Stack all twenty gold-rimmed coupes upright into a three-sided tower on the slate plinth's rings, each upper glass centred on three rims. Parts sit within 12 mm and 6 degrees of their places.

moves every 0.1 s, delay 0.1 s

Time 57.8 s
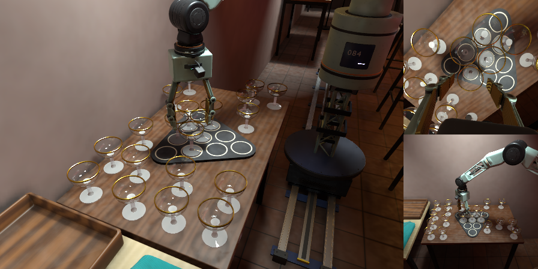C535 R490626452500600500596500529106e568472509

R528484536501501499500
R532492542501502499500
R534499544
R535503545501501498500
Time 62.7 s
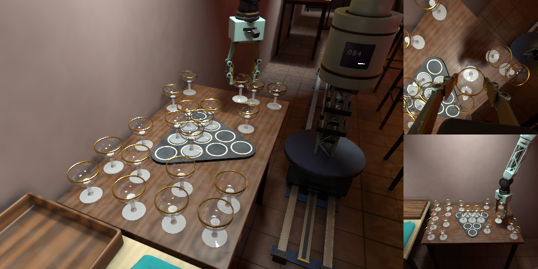C535 R538620526500600500598500521087e577426543

R443504493
R443505494
R444507494
R447507494
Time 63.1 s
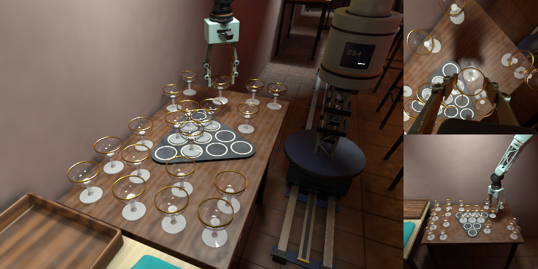C535 R518622523503600501598497520087e569434545

R450507494
R459509495
R470511496
R482511498
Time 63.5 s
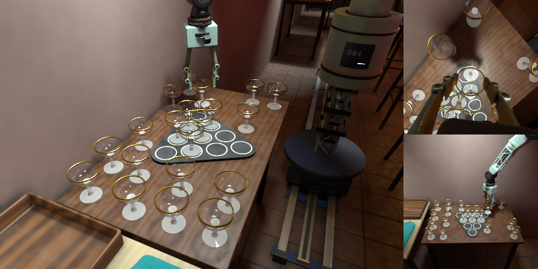C535 R498625520503600501598497521087e561445546

R491509499
hold
R500501500
R501500500
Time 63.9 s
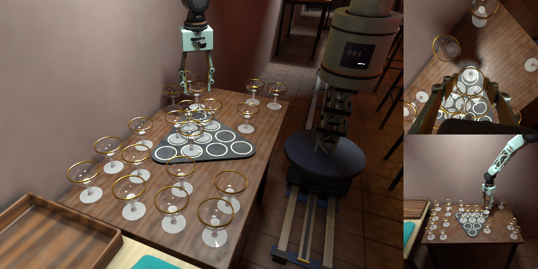C535 R493628520500600500598500521087e559450546

hold
hold
hold
R500502496
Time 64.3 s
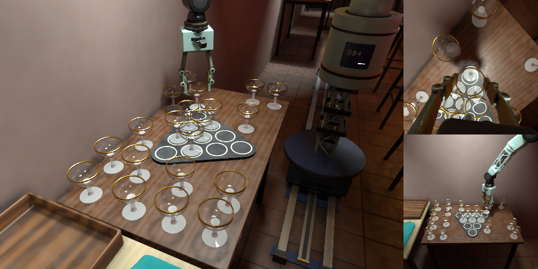C535 R493628520500600500598500521087e559449546

R501505492
R502510488
R502513486
R502513489
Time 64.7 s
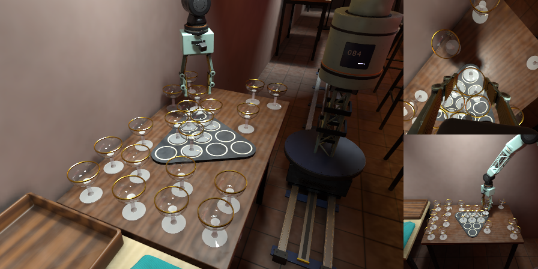C535 R493630517500600500598500520087e559451544

R501511493
R500507497
R500505498
R500503500
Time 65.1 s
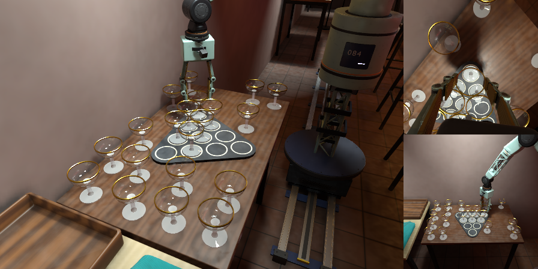C535 R494635513500600500598500521087e558455541

R500502500500500500519
hold
hold
hold
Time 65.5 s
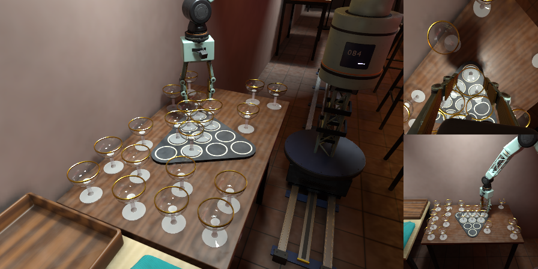C535 R494636513500600500598500521092e558456541

hold
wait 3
R500493501
R500486504500499500500
R498478514500496501500
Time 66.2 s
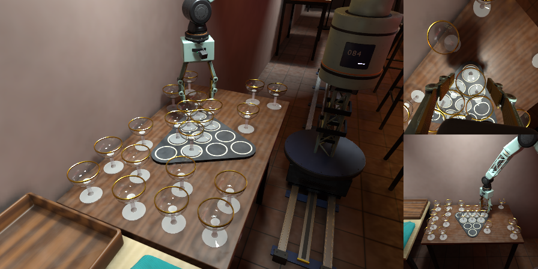C535 R494636513500600500598500521106e558456541

R495476526501493500500
R492479540502490500500
R491486548503487500500
R491493552503486500500
